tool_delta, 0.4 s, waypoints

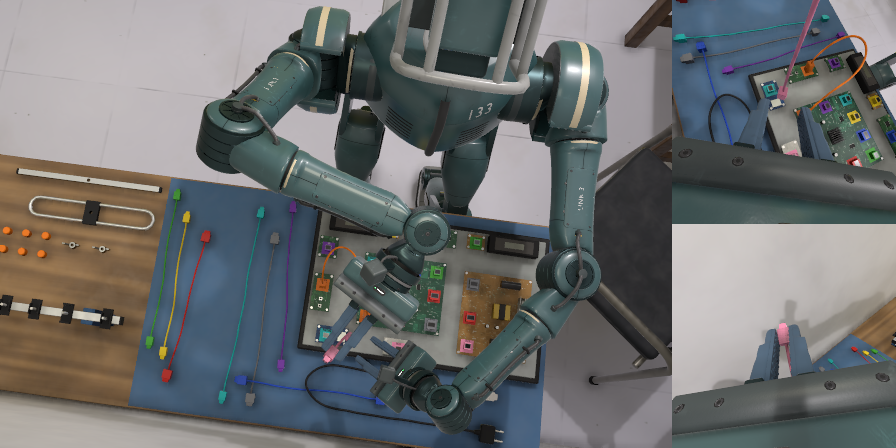R 8 963 27, -59 32 -74, -78 1 62, 13. L 73 1255 25, -55 70 44, 63 0 78, 34. Base. Camera 1420, 1 98 21, 100 -1 0

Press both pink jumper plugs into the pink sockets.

R500500500500500500487 L495499563503501506500 B500500500
